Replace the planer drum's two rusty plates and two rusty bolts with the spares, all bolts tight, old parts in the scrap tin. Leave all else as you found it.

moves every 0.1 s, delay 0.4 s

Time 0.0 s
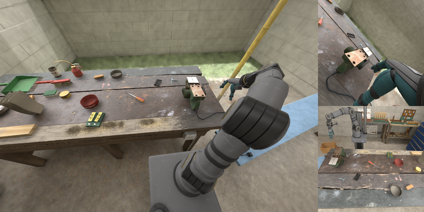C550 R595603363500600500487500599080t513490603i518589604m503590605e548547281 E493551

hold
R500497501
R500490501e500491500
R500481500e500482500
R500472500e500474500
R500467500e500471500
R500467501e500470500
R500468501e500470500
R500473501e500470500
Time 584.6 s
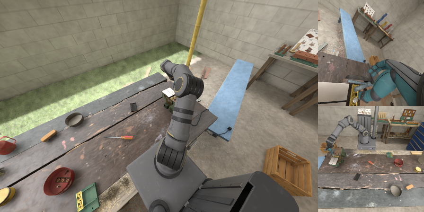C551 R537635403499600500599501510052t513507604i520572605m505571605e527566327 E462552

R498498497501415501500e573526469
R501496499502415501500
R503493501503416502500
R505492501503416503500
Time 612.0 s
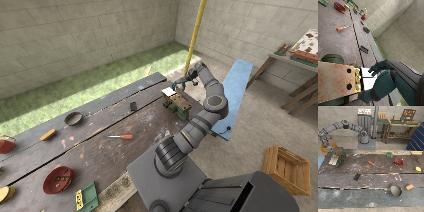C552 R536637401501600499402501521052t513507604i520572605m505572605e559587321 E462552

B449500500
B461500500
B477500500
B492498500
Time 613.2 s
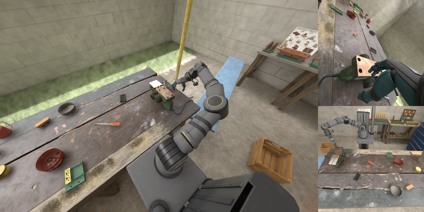C551 R536637401501600500402501522052t513507604i520572605m505572605e558587320 E462552

B500429500
B500428500
B500429500
B500432499
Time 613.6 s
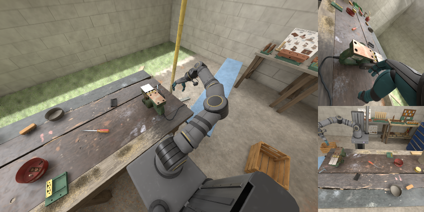C551 R536637401500600500402500522052t513507604i520572605m505572605e557587319 E462552

B500437499
B500443500
B500451500
B500461500
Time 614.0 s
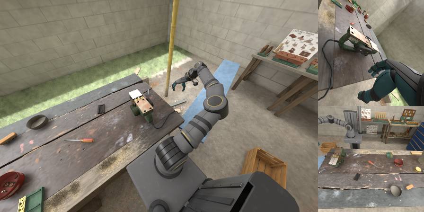C551 R536637401500600500402500522052t513507604i520572605m505572605e557587318 E462552

B500471500
B500482500
hold
hold
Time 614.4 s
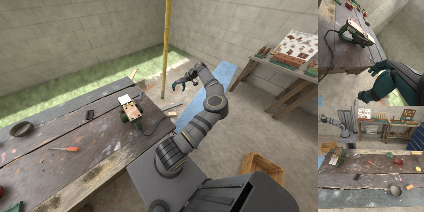C551 R535637401500600500402500522052t513507604i520572605m505572605e557587319 E462552

hold
hold
hold
Rt500499500i499501500m500499500
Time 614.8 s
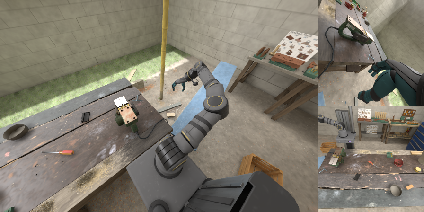C551 R535637401500600500402500521052t513507604i520572605m505572605e559587320 E462552

Rt500495501i498506501m499488495
Rt500489500i495512500m499472481
Rt500485499i495515499m500468466
Rt500487499i495511498m501477463
hold
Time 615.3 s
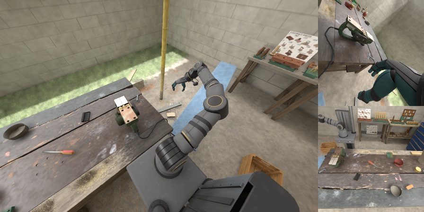C551 R536637401500600500402500522052t513507604i520572605m505571605e559587321 E462552

Ri498502499
Rm500500496
Ri499499500
R490503501502499500500t500506501i500495501
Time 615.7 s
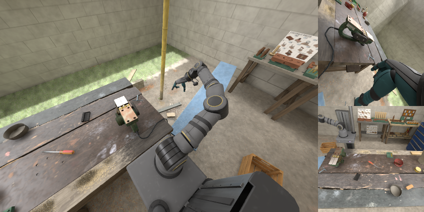C551 R536637401500600500402500522058t513493604i515587605m505539575e559587321 E462552

R476509503505497499500t500511501i500491501
R457516506509495499500t500514501i500489500
R440524509512493499500t500513500
R427529511515491499500t500512500
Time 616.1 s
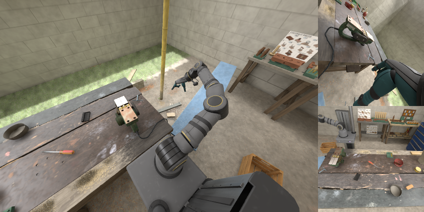C551 R536637401500600500402500522060t513489603i513587605m505537563e559587321 E462552

R420532511517491499500t500513500i500495499
R416533511518490500500t500513500i500490500
R415534511519491500500t500511500i500488500
R414534511519491501500t500509500i500488500
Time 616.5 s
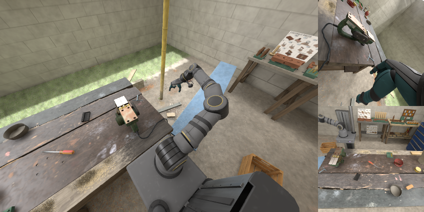C551 R526641403501600507402500518040t513503605i513573606m505537562e559587321 E462552

R414534512519491501500t500502500i500493500
R414535512519492502500t500503499i500494499m500500499
R414535512519493502500t500501500i500497500m500499500
R416535511519494502500t500503500i500496500m500499500
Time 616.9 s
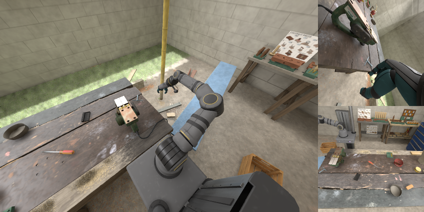C551 R502651407500597524400498508021t513517605i513565606m505537562e556588325 E462552

R419535510518494502500t500501500i500499500m500500501
R429532509516495502500t500504499i500495499m500501500
R442528507513496502500t500502500i500499500
R460520505t500502500i500497500
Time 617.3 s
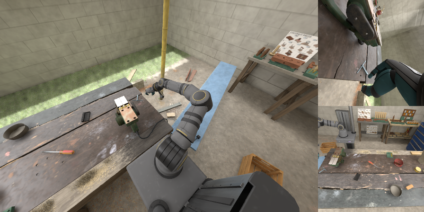C551 R477661411496591542400497499013t513521604i513557605m505537562e547593334 E462552

R477512503505499501500t501505499i501494499m500500498
Rt500500501i499500500m500500501
Rt500499500m500500501
Ri499504501
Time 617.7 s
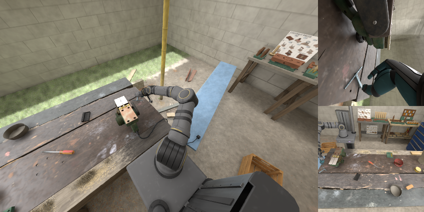C551 R454671414492583556400495493008t513524604i513554605m505537562e534598342 E462552

hold
hold
hold
hold
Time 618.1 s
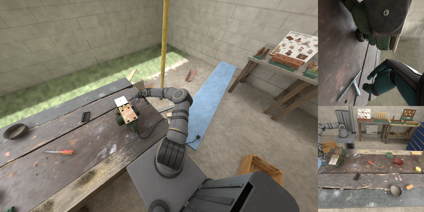C551 R449674414491580559401495492006t513525604i513553605m505537562e529600343 E462552

R501499500
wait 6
R499510508
R497521515
R496528520
R496529520501500500500
R497526517
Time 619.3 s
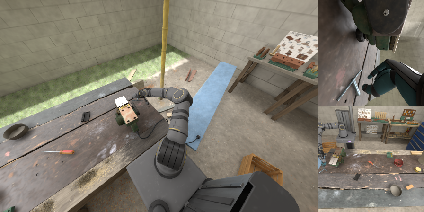C551 R449674415491580559401494492009t513524604i513554606m505537563e530600343 E462552

R498523514
R499516510
hold
hold
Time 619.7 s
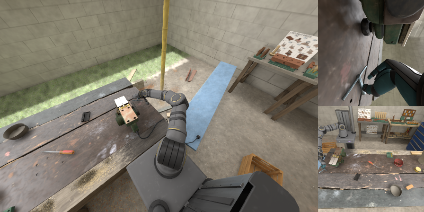C551 R448681420490580559401494491009t513524604i513554606m505537563e527609345 E462552

Rt500501501i500496500
Rt501503501i501494500
Ri501494500
Rt501505500i501493500
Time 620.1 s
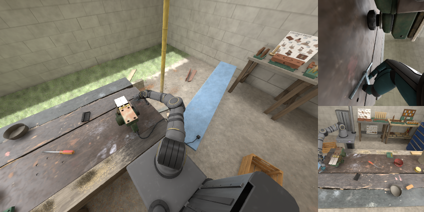C551 R447686423490580560401494492008t512525604i513554606m505537563e524617345 E462552

Rt501506500i500493500
Rt501506500i500495500
Rt502504499i501495498
Rt503509497i502490496m500500498
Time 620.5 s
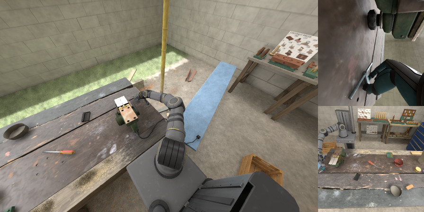C551 R447686423491579560400495492004t511526605i513550606m505537563e524617345 E462552

Rt503513495i502486494m500500497
Rt503514495
Rt503514495i503486494m500500497
Ri503486495m500500497
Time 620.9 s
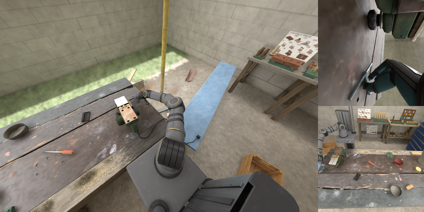C551 R447686423491579560400495492002t511528605i513547606m505537563e524617345 E462552

hold
hold
Rm500500497
hold
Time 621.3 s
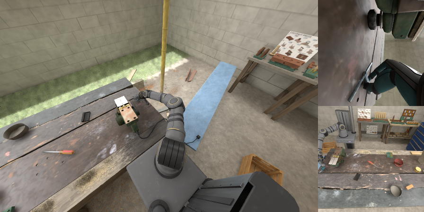C551 R447686423490579560401494492001t511529604i514547606m505537559e524617345 E462552

hold
R500499498t503513496i500485494m500500498
R500495498
R500490499
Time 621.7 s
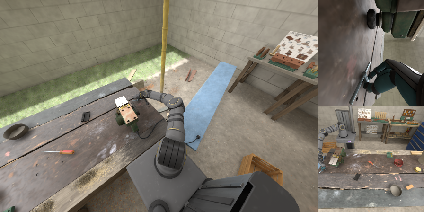C551 R447685424490579560401494492000t512529604i516547606m505537556e524617345 E462552

R500486500t503510497i502490496m500501498
R500485500t502507498i501493498m500501499
R500486500m500500501
Rt500509497i501492497
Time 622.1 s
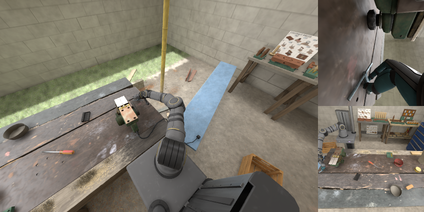C551 R447685423490579560401494492001t512528605i513546606m505537554e524617345 E462552

R500494500t500510497i502490496
R500497500t500511497i502489496m500500499
Rt501513496i502488495
Rt501514496i502487495
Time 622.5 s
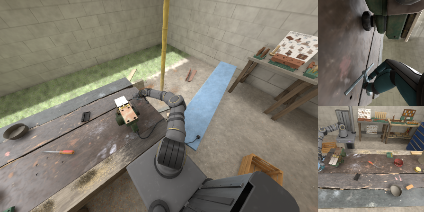C551 R447681423491580560401494492002t513528605i513547606m505538553e525613345 E462552

Ri502486495
R500498500
R500488500t501514495
R500477500
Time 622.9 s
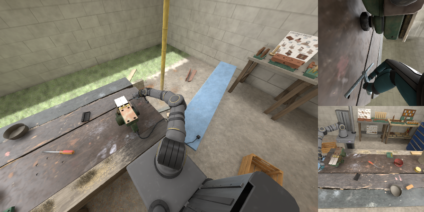C551 R447680423491580560401494492001t512528605i513546606m505538553e525612345 E462552

R499466500
R499460499e504475499
R497457498e505474497
R496456497e504473496
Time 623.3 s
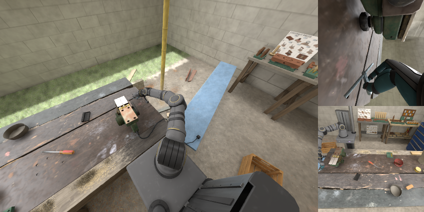C551 R447679423491580560401494492001t512528605i513546606m505537553e525612345 E462552

R493456496
R491457495
R490457495
R489458494
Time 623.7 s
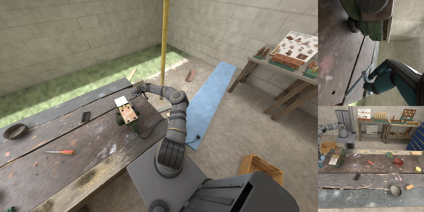C551 R447667423491579560401494492001t512528605i513546606m505537553e526605345 E462552

R490461495
R491466495
R494476496
hold
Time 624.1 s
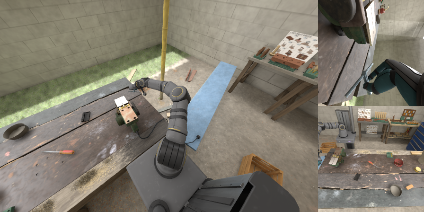C551 R444654422491580560400495492001t512528605i513546606m505537553e526596343 E462552

hold
hold
hold
hold
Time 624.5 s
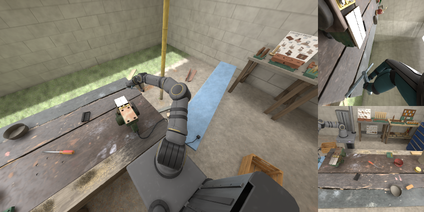C551 R442645420491580560401495492001t512528605i513546606m505537553e525589342 E462552

B500502500
Rt500514495 B500509500
R499500500 B500520500
B500532500
B500542500
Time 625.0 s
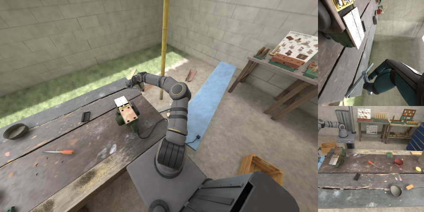C551 R442644420491580560401495492001t512528605i513546606m505537553e525589342 E462552

B501551500
B501558500
B501565500
B500569500
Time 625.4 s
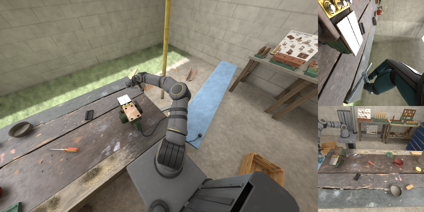C551 R441644420490580560401494491001t510529604i513546606m505537553e526589343 E462552

B500571500
B500571500
B501570499
B501567499
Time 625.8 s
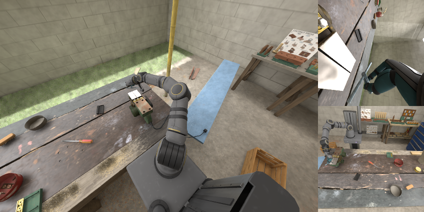C551 R441644420490580560401494492001t510529604i513546606m505537553e527589344 E462552

Rt503513496i503485494 B501562500
B500556500
B500547500
B500538500
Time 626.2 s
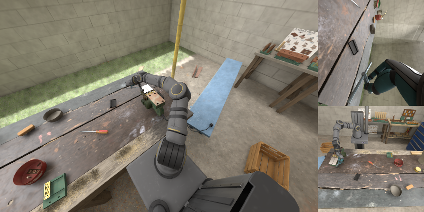C551 R442644420491580560401495492001t510529604i513546606m505537553e528589344 E462552

B500527500
B500516500
Rt504514496i499486494 B503506500
B512501500
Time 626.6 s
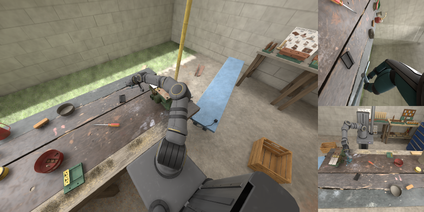C551 R442644420491580560400495492000t510529604i517546606m505537553e527589343 E462552

B527499500
B542499500
Ri503487495 B554500499
B559500499
